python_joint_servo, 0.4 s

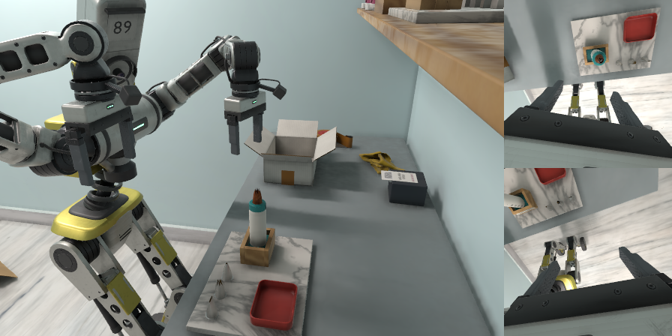R joints 10 127 21 112 -43 101 -150, 283 -325 374, 0 0 -100, 0 -100 0, 110. L joints 126 7 -103 74 -54 93 -132, 435 -11 315, 0 0 -100, -27 -96 0, 88. Torso joints 373. Base. Camera 713 -821 632, -28 87 -41, 95 30 -2
right.servo_j([0.182, 2.222, 0.364, 1.953, -0.747, 1.765, -2.612])
right.gripper.move(0.110)
left.servo_j([2.195, 0.122, -1.800, 1.289, -0.937, 1.624, -2.300])
left.gripper.move(0.088)
torso.move(0.373)
base.move(0.000, 0.000, 0.000)

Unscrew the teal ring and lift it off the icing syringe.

right.servo_j([0.183, 2.222, 0.364, 1.951, -0.746, 1.766, -2.613])
left.servo_j([2.060, 0.012, -1.840, 1.173, -1.022, 1.539, -2.580])
left.gripper.move(0.075)
